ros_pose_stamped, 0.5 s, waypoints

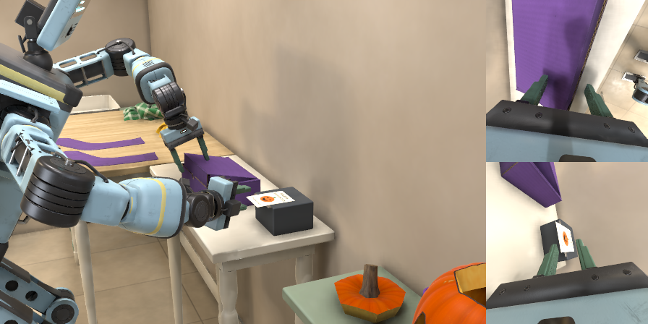R 538 -339 104, 81 55 -21, 25 -1 97, 35. L 521 1 99, 30 0 -95, -95 -2 -30, 71. Base. Camera 88 -1473 584, 35 88 -30, 93 -38 -2
right_pose: {position: {x: 0.5384, y: -0.3385, z: 0.1043}, orientation: {x: 0.414, y: 0.658, z: 0.577, w: 0.252}}
right_gripper: {position: 0.0348}
left_pose: {position: {x: 0.5208, y: 0.0008, z: 0.0989}, orientation: {x: -0.704, y: 0.693, z: -0.109, w: 0.109}}
left_gripper: {position: 0.0713}
base: {forward: 0.0000, left: 0.0000, turn_left: 0.000}

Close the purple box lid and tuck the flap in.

right_pose: {position: {x: 0.5401, y: -0.3381, z: 0.1026}, orientation: {x: 0.411, y: 0.659, z: 0.578, w: 0.251}}
left_pose: {position: {x: 0.5185, y: 0.0016, z: 0.0758}, orientation: {x: -0.706, y: 0.695, z: -0.094, w: 0.094}}
left_gripper: {position: 0.0700}
base: {forward: -0.0001, left: -0.0001, turn_left: 0.000}
